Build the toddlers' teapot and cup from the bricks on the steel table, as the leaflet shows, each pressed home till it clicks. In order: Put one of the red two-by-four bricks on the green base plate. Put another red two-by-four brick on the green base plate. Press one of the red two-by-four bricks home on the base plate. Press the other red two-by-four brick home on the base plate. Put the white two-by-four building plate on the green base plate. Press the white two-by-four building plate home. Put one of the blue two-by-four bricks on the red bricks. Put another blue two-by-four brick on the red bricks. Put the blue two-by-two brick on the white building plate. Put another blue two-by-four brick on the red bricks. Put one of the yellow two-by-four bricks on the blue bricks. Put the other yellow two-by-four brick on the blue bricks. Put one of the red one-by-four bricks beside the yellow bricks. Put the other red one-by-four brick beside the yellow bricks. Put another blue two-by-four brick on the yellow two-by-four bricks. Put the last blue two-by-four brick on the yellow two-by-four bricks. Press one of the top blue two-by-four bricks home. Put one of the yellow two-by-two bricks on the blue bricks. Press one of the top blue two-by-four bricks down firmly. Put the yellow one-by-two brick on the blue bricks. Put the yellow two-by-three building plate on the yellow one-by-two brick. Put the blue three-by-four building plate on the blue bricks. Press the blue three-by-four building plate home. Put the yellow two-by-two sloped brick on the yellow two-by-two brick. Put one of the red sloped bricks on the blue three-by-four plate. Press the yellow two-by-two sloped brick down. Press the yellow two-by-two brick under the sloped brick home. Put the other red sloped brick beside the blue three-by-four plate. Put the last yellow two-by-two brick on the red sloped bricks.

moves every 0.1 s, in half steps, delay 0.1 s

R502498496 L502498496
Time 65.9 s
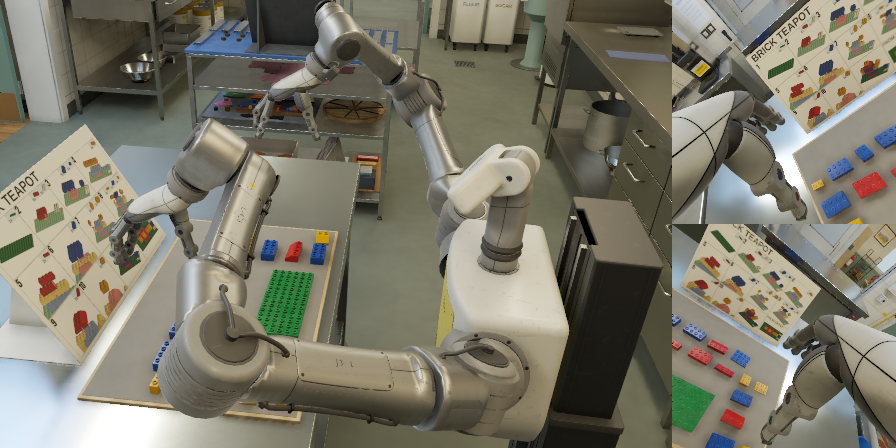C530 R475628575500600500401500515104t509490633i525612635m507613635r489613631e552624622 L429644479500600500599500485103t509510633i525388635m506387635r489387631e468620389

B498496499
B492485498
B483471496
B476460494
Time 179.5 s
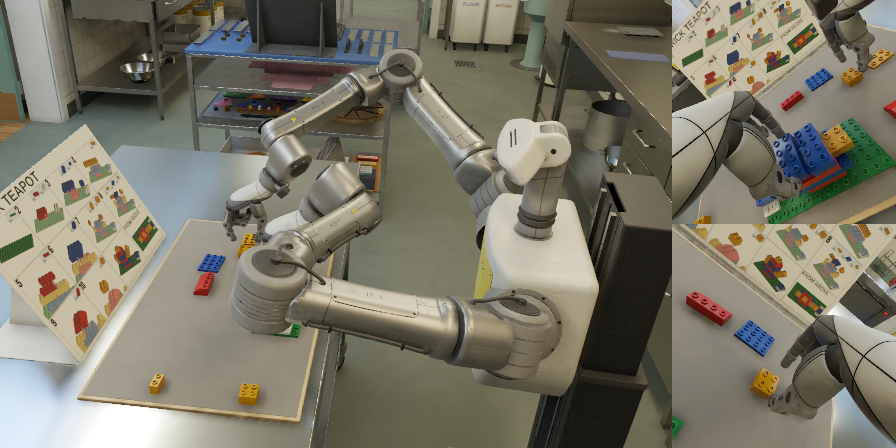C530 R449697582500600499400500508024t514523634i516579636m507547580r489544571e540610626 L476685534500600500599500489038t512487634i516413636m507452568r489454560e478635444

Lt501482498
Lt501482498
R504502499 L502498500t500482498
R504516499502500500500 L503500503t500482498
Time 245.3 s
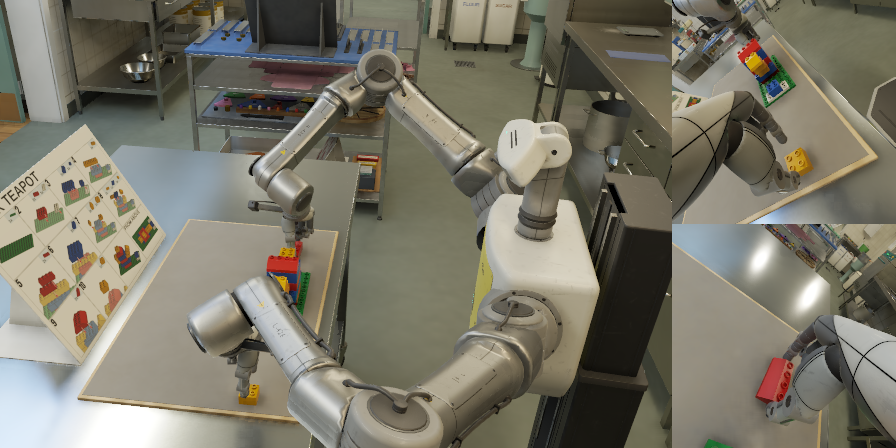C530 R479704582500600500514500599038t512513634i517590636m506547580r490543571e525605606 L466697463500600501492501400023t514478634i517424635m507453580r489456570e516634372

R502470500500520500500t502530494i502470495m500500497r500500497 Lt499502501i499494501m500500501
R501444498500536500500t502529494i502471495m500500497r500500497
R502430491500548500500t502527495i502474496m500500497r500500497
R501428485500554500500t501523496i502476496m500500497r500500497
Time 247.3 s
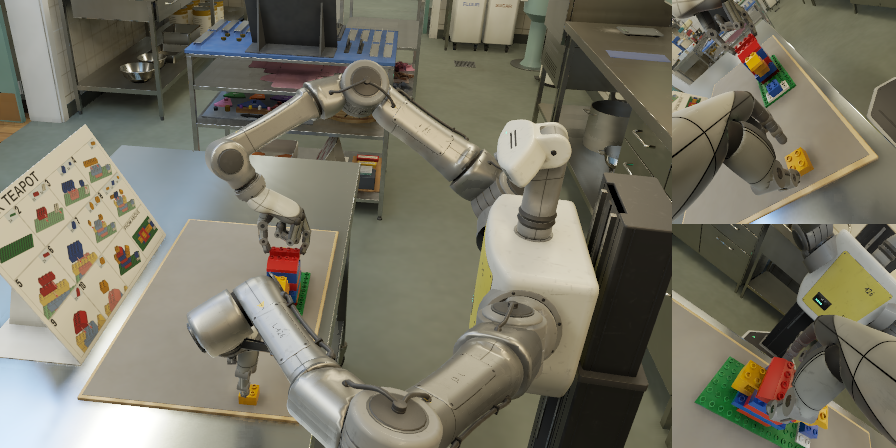C530 R476679543500600501600500492038t513515634i516589635m507549568r489546560e516605587 L465697463500600500492500400024t514478634i516421635m507453580r489456571e516634372

R502500501t500519498 L502500501
R502502500t501519498 L502514501498502500500
R501504496t501519497 L500528502
R501504496t501520497 L500532502e487508507
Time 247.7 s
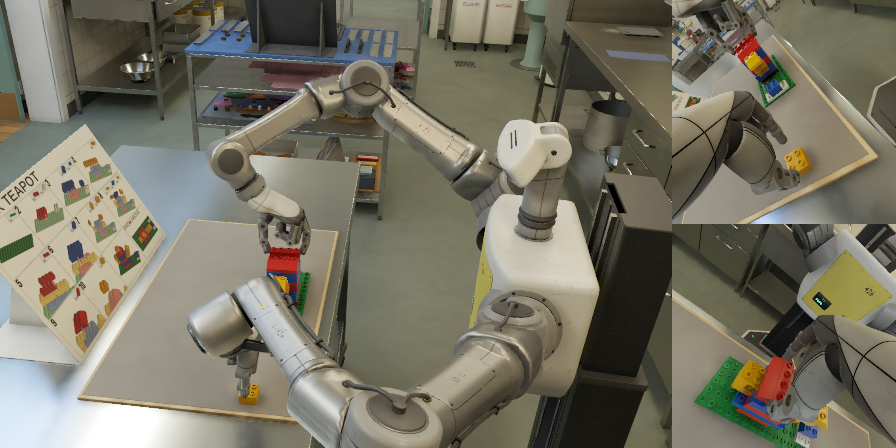C530 R476679542500600500600500492038t513515634i517589635m507549568r489546560e516606587 L466698463500600500491500400024t514478634i516421635m507453580r489456571e516634372

R501502498t501520497 L502526501e493504504
R502504501t501519497 L502512501
R502504501t501519497
R502504501t501519497 L502498501
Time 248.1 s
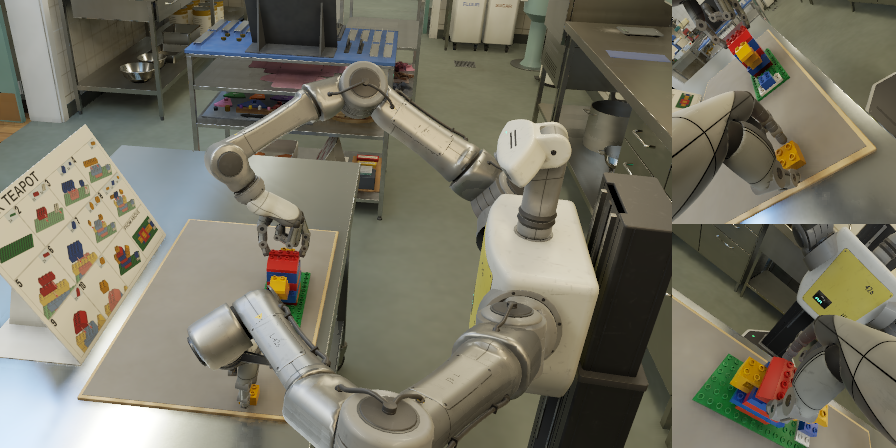C530 R475680542500600500600500492038t513515634i517589635m507549568r489546560e515606586 L465704463500600500491500400024t514478634i516421635m507453580r489456571e515635373

Rt501519497
Rt501519497
Rt501519498i501481498
Rt501523497i501477497 Lt501497500i500501500
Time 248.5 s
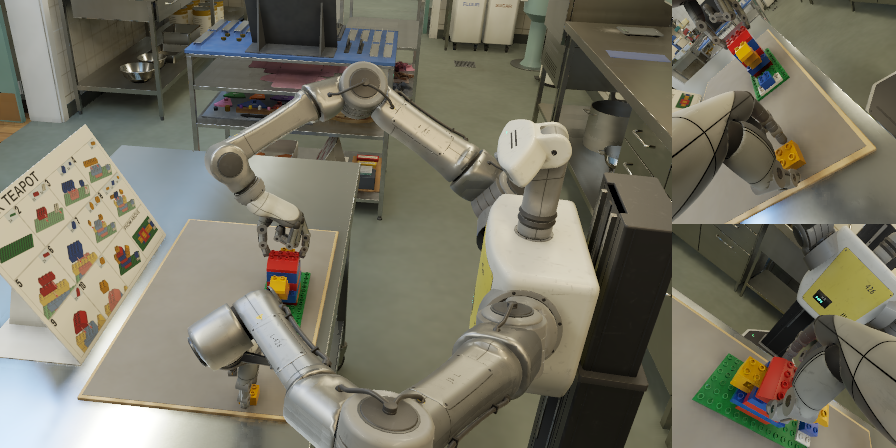C530 R475681541500600500600500492038t513515634i517589635m507549568r489546560e515606586 L465704463500600500491500400024t514478634i516421635m507453580r489456571e515635373

R502508501t502532493i502468494 Lt501493500i500504500
R502514501t502533492i503467493
R502518501t502534492 Lt501495500i500504500
R502520501t502534492i503467493 Lt501497500i500504500
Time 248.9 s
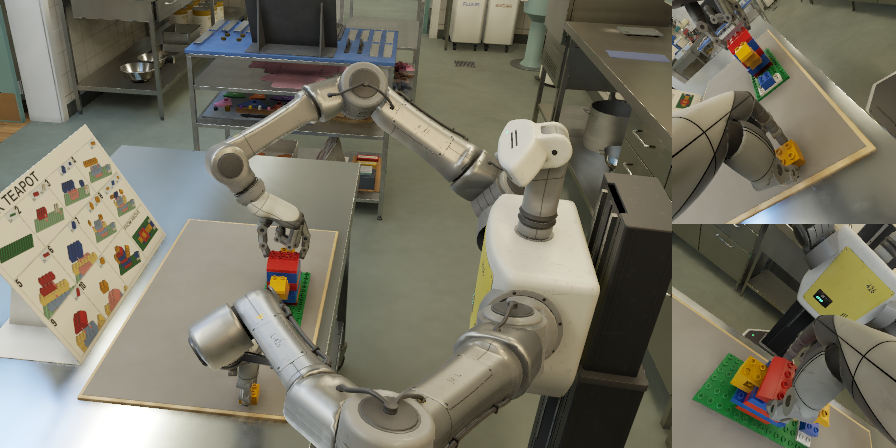C530 R475681541500600500600500492037t513515634i516588635m507549568r489546560e515607587 L466703463500600500491500400016t515471634i516424635m507453580r489456571e515635373

R502518501t502533493 Lt500501500i500501500
Rt502533493 Lt501489497i501510498m500500499r500500499
R502516501t503532493i504468494 Lt502477493i503521494m500500496r500500497
Rt503532493i504469494e494506493 Lt503471489i504527490
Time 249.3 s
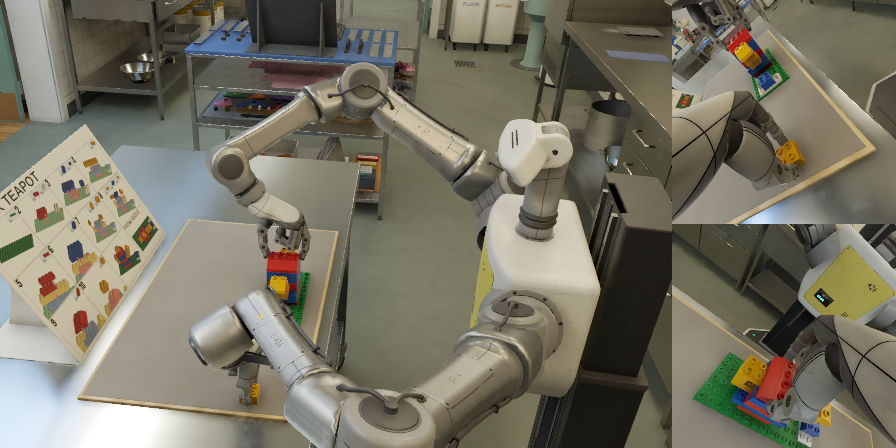C530 R476682542500600500600500492037t513515634i516588635m507549568r489546560e515607587 L466703463500600500491500400013t515470634i516426635m507453579r489456571e514635373

Rt502531493i503470494 Lt503474491i504526491m500500497r500500497
Rt502531494 Lt502474491m500500497r500500497
R502514501500500500500t502524496i502477497 Lt502475492i503525492m500500497r500500497
R502508501t501508500i501492500 Lt502476492i503524492m500500497r500500497
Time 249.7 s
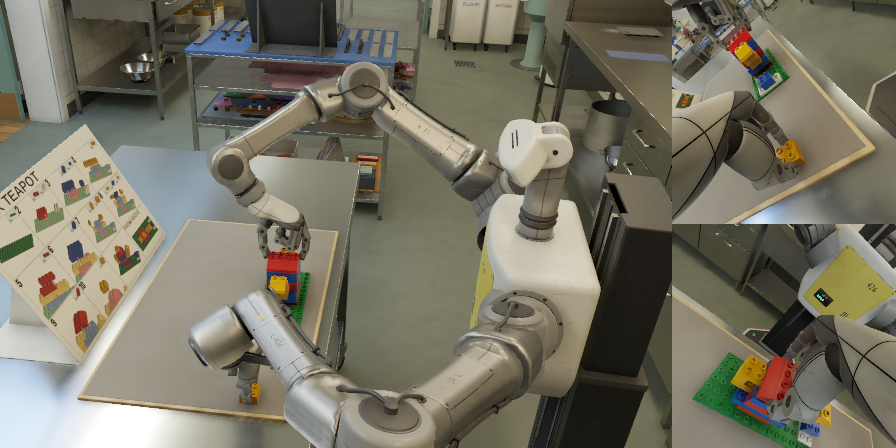C530 R476682542500600500600500492037t513515634i516588635m507549568r489546560e515606586 L466704463500600500491500400012t515468634i517427635m507453575r489456567e514635373

R502500501t500499500i500501500 L500492502t502477493i503523493m500500497r500499497
R502500501 L503468503t502479493i503521493m500500497r500499497
L504438507t502480494i502520494m500500497r500499497
R504496501t500499500i501500500 L507410523t501480494m500499497
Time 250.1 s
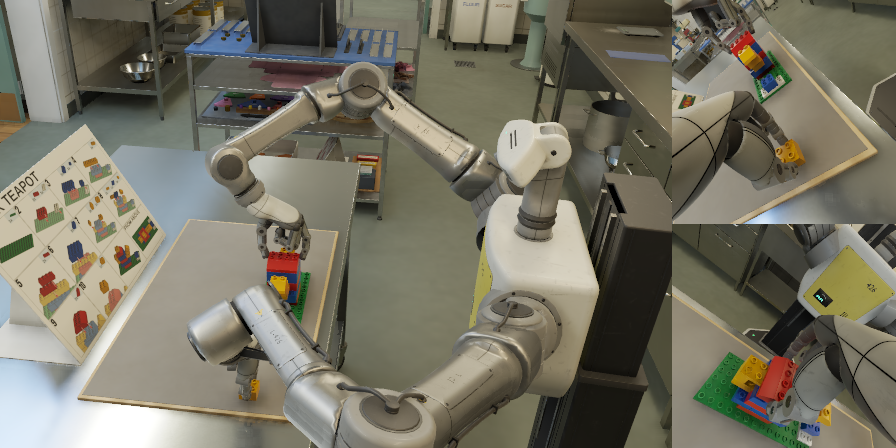C530 R475682542500600500600500492040t513513634i517591635m507549568r489546560e515606586 L465700463500600500491500400012t515469634i517427635m507453571r489455563e515635373

R505490503499496502500t499497500i500502500 L510398541t502481494r500499498
R504474507498480500500t499495500i500504500m500499504r500499503 L513406565t502481494i503519494r500498499e472464537
R506456515500464500500i499503500m500499506r500499506 L516422585502500500500t502481494
R509454529500452500500i500501500m500500506r500499507 L515442601t501481494
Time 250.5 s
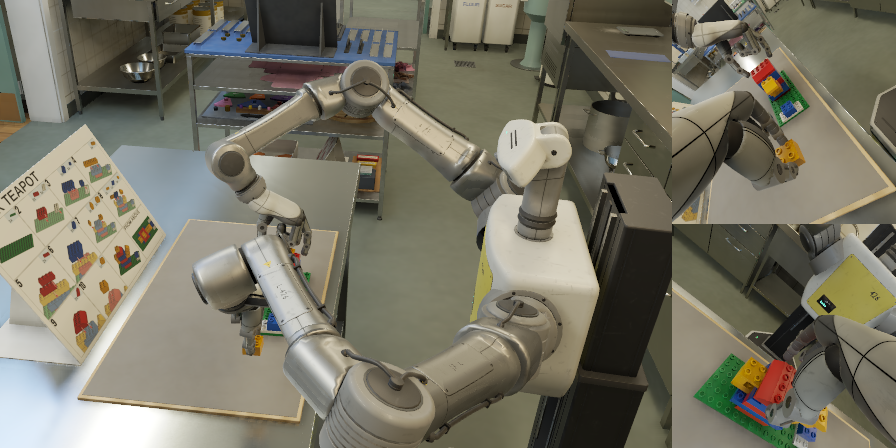C530 R476678542500600499600500501045t512509634i517594635m507548570r489545562e516605586 L467680473500600500491500400013t515469634i517427635m507452568r489454560e513628376

R512462542500448502500m500500507r501499506 L517460609t502480494i502520494
R513474555502446500500i500499500m500500506r501499505e518478508 L519476617t502480494e444478575
R514484560502446500500m500499504e520480514 L522488618t502480494e445478581
R517492562502446500500m500500502r500499502e522484522 L522494618t502480494e448484584
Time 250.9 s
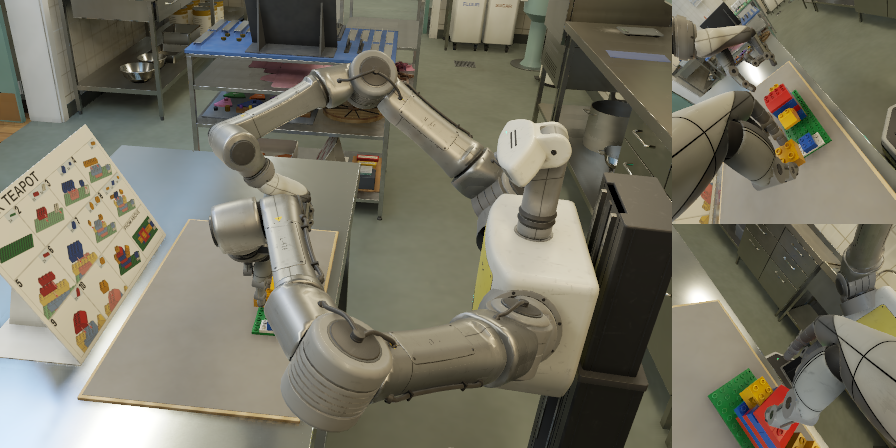C530 R478672551500600499593501538046t512508634i517594635m507547579r489544570e519600587 L470673496500600500491500400013t515469634i516427635m507452568r489453560e502623390

R517496562502444501500e525486529 L520498619504500501500t502480494e451488590
R517500562502444501500e526486533 L519500617t502480494e456488592
R517500562502446500500e529488536 L519500615t502481494i503519494e461490595
R517498562502446500500e534488539 L517502601t502481494e467492588
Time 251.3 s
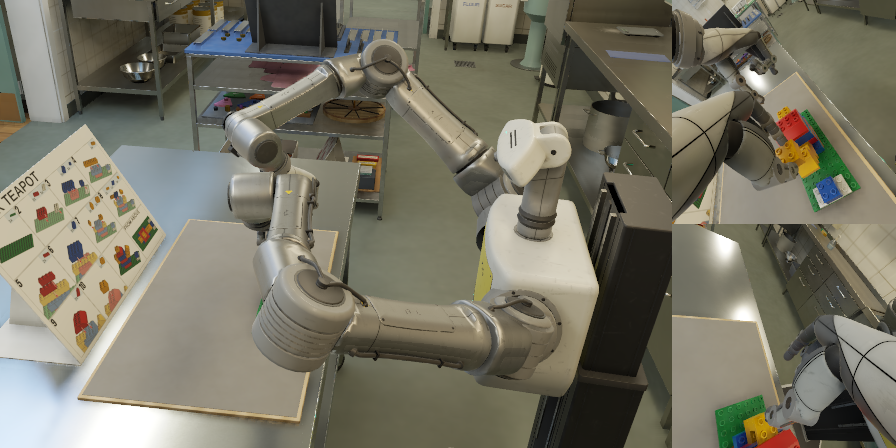C530 R480671564499600499571501571046t512508634i516593635m507547580r489543571e525596594 L473672521500600501491501400013t515469634i516427635m507452568r489453560e492619408

R517498562502446500500e537490545 L515502583t502481494e476496573
R516498560502446500500e540492548 L511508557t502480494e483502551
R516498558502448501500e542494548 L506514534t502480494i503520494e489508531
R513498548502456501500e539496542 L503512514t502480494e493508514
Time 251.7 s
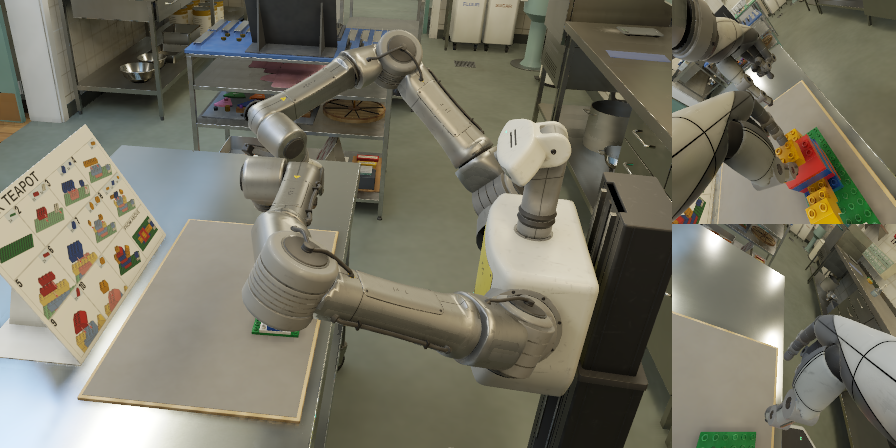C530 R483671577500600499538501592046t512508634i516593635m507547580r489543571e534594603 L476674537500600501491501400013t515469634i517427635m507452568r489453560e487617424

R511498537502466500500 Lt502480494
R507498519502480500500 L501500498502500500500t501480494
Lt501480494
Lt501480494
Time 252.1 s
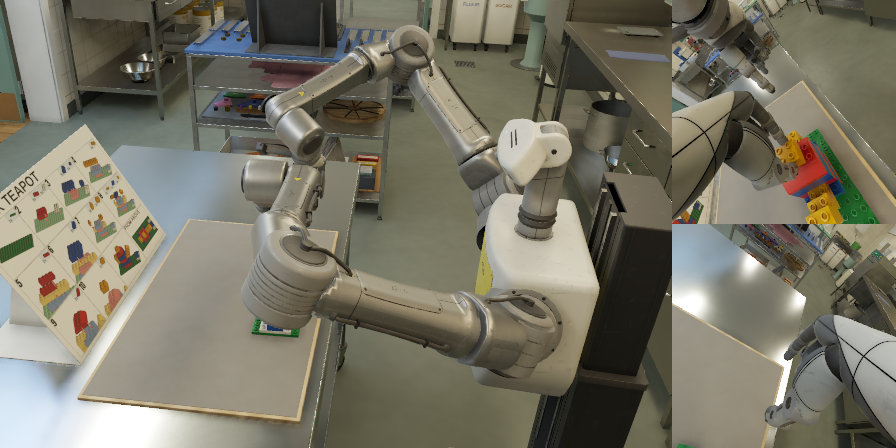C530 R485671584500600500518500598046t512508634i516593635m507547580r489543571e541593611 L476675538500600502491502400013t515469634i517427635m507452568r489453560e486618426

Lt501480494
R502498500 Lt501480494
Lt501480494
Lt501480494
R501498498 L503498497t502480494
Lt502480494
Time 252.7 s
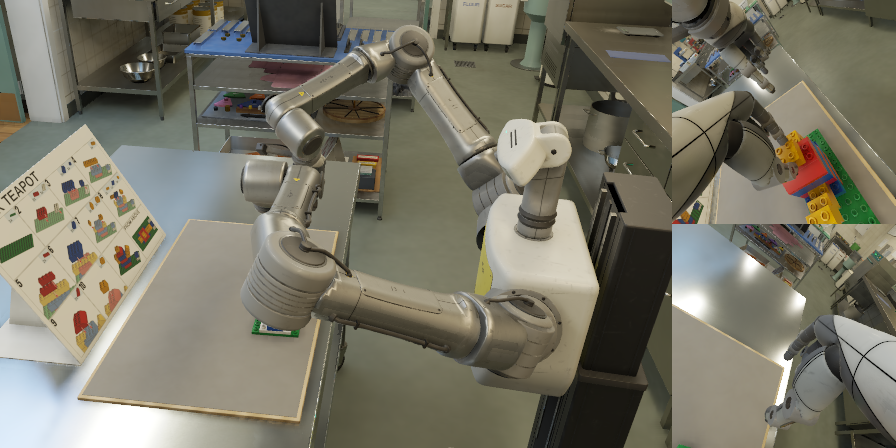C530 R484671584500600500518500598046t512508634i516593635m507547580r489543571e541593611 L476675538500600502491502400013t515469634i517427635m507452568r489453560e486618426

Lt502480494
Lt502480494
Lt502480494
Lt502480494
L500498500500498500500t502480494
L500500500500496500500t502480494
Lt502480494
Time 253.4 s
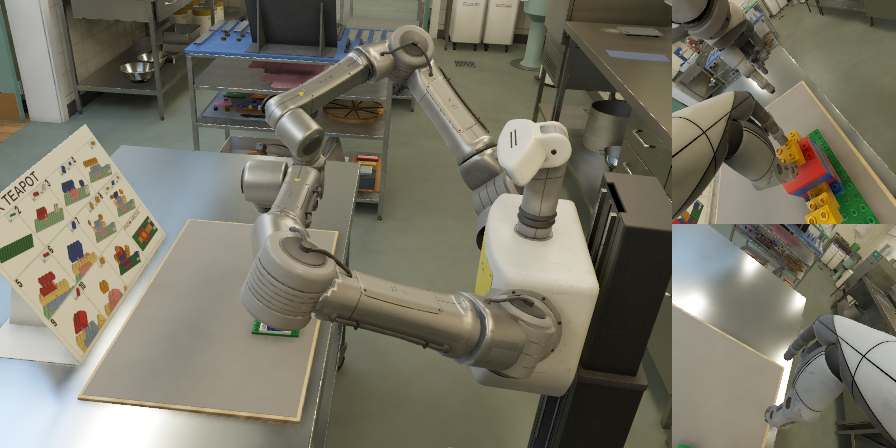C530 R484671584500600500518500598046t512508634i516593635m507547580r489543571e541593611 L476675538500600502492502400013t515469634i517427635m507452568r489453560e487618425

L501502498t502480494
L501504498t502480494
L501506498t502480494
Lt502480494
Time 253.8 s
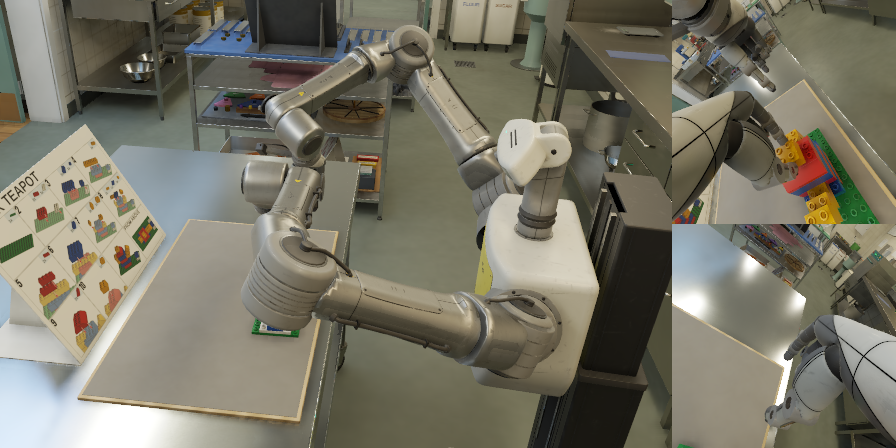C530 R484671584500600500518500598046t512508634i516593635m507547580r489543571e541593611 L476675538500600502493502400013t515469634i517427635m507452568r489453560e486618425

Lt502480494
Lt502480494
Lt502480494
L502504500t503471490i504528490
L502508500t503469488i504530488
L504512499t504469488
R502498500 L504514499t504469488
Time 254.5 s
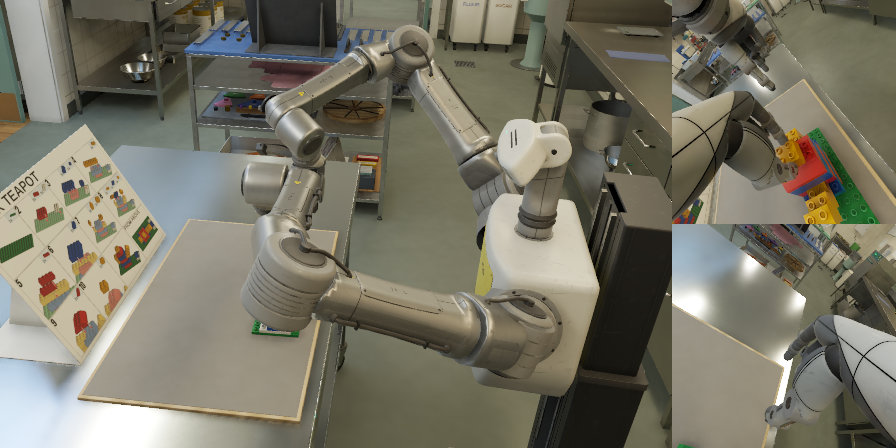C530 R484671583500600500518500598046t512508634i516593635m507547580r489543571e541593611 L476676538500600502493502400013t515469634i517427635m507452568r489453560e486618425

L502514500t504469488
Lt503469488
Lt503469488
Lt503469489
Lt503469489
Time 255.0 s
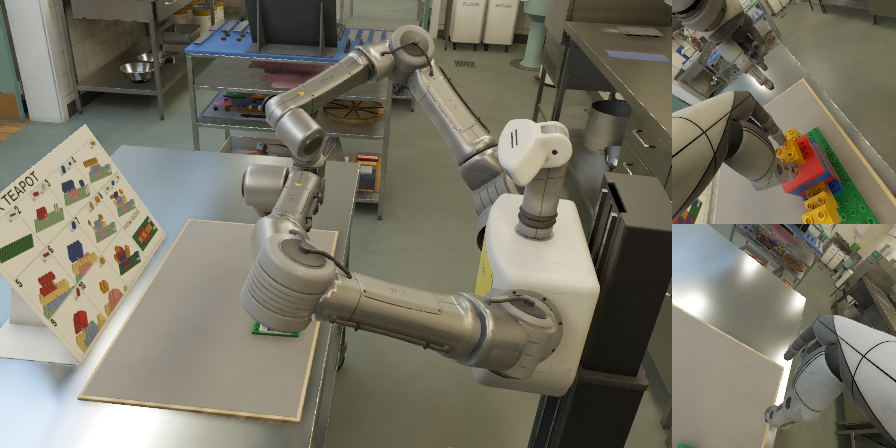C530 R484671583500600500518500598046t512508634i516593635m507547580r489543571e541593611 L476677538500600502493502400012t515469634i516428635m507452568r489453560e486618425

L502506500t502484496i503516496
L502500500500500500500t500500499i500501500
L504498499t500501500i500499500
hold
Li500499500
L501496498t500500499
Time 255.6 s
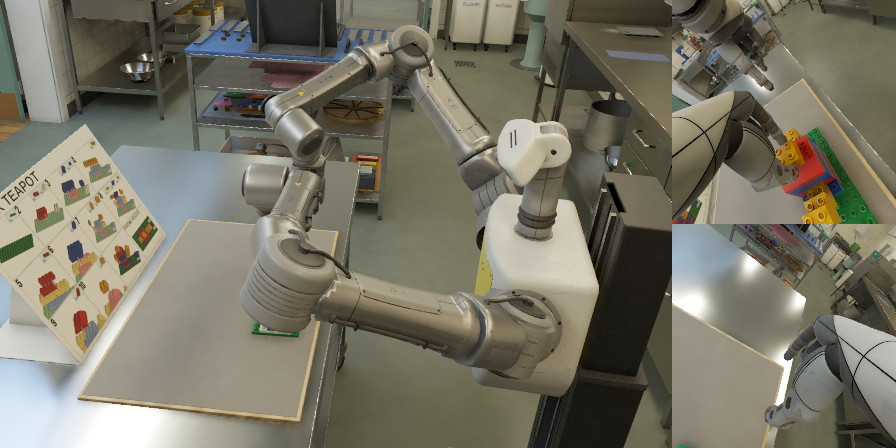C530 R484671584500600500518500598046t512508634i516593635m507547580r489543571e541593611 L476677538500600502493502400016t515471634i516426635m507452568r489453560e486618425

L501482498t500502500i500497500
L501460496t500503500i500497500
L498450474m500500501e514482480
L492454438t499503500m500501506r500502505
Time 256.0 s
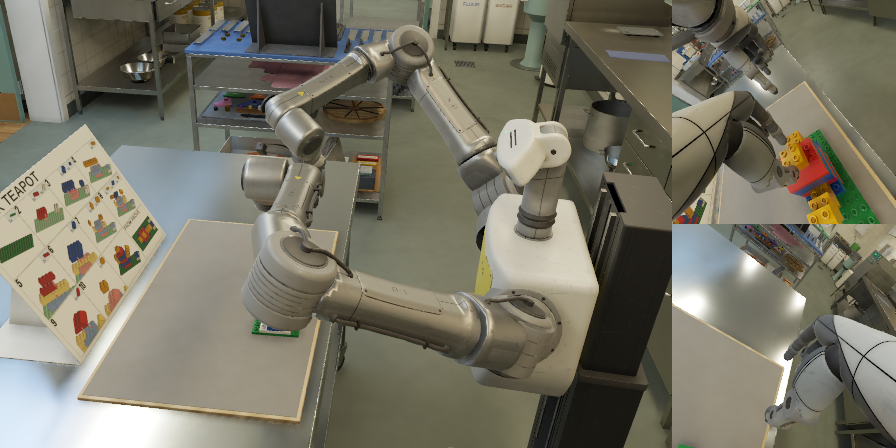C530 R484671584500600500518500598046t512508634i516593635m507547580r489543571e541593611 L476671537500600502493502400020t515473634i516422635m507452568r489453560e487617425

L484470407498500500500i500501500m500502508r500503507
L481486392m500501508r500503507
L478496388m500500505r500501505e532516417
L480500388496500499500r500500504
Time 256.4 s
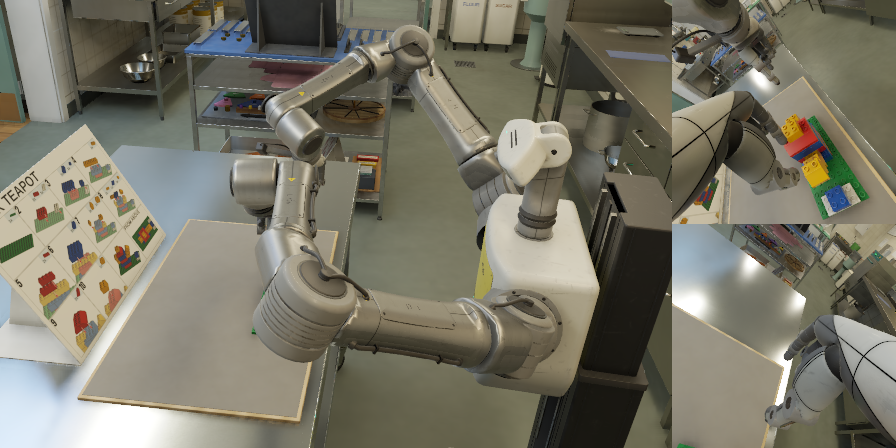C530 R484671583500600500518500598046t512508634i516593635m507547580r489543571e541593611 L472666518499600502493502400021t514476634i516423635m507454577r489457568e492617410

L482502397m500499502
L486506413
L490514439
L494524464i500500501
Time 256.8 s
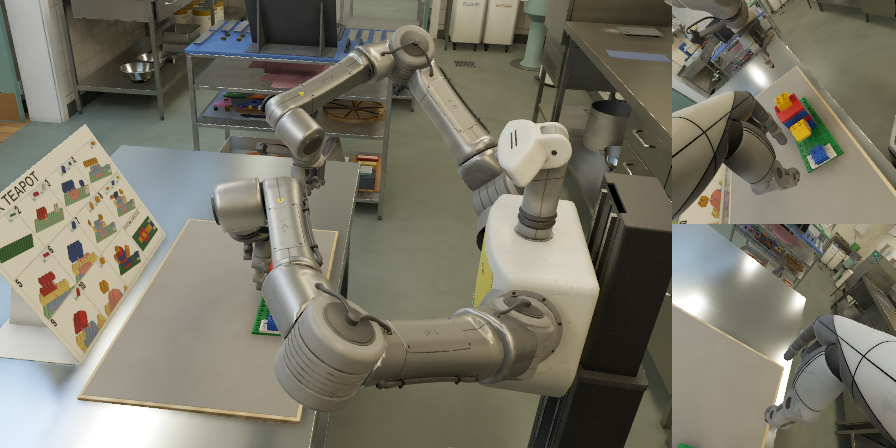C530 R484671583500600500518500598046t512508634i516593635m507547580r489543571e541593611 L469667498499600501493501400022t514476634i516423635m507453579r489456571e500621394

L499522486
L501512496
Li500500499
hold
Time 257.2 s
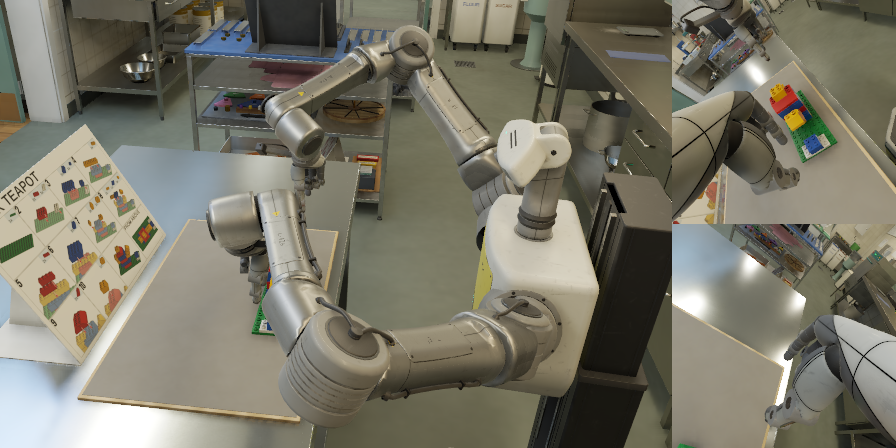C530 R484671583500600500518500598046t512508634i516593635m507547580r489543571e541593611 L468671495500600500493500400022t514476634i516422636m507453579r489456571e501623391

L502498501
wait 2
L500498502
Le497494507
L502498501
